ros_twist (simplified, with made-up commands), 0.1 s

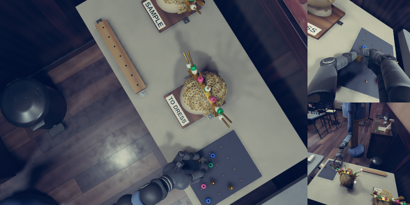R 490 -909 36, 39 -68 -62, -66 -67 33, 10, tips 0 -17 175, 15 14 176, -15 17 178. Base. Camera 575 -757 1520, 9 1 -100, -2 -100 -1

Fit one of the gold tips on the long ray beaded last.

twist: {linear: {x: 0.009, y: -0.009, z: 0.141}, angular: {x: 0.00, y: 0.00, z: 0.00}}
gripper: {position: 0.000}
thumb: {thumb_x: 0.000, thumb_y: 0.000, thumb_z: 0.000}
index: {index_x: 0.000, index_y: 0.000, index_z: 0.000}
middle: {middle_x: 0.000, middle_y: -0.011, middle_z: -0.001}
cmd_vel: {linear: {x: 0.000, y: 0.000}, angular: {z: 0.00}}
